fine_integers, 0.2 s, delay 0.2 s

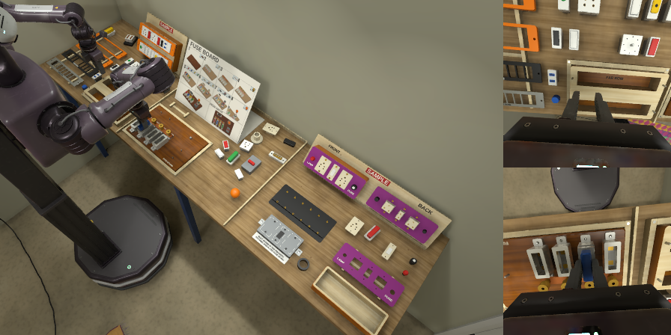R 369 -20 71, 0 0 -100, 0 100 0, 17. L 420 343 132, 0 0 -100, 0 -100 0, 28. Base. Camera -44 -1029 1270, 40 35 -85, 67 -74 0
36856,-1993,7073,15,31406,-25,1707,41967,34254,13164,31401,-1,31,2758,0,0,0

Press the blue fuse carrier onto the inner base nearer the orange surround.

36472,-2279,5005,9,31433,-18,47,41981,34252,13151,31412,-2,22,2758,-5,0,-1
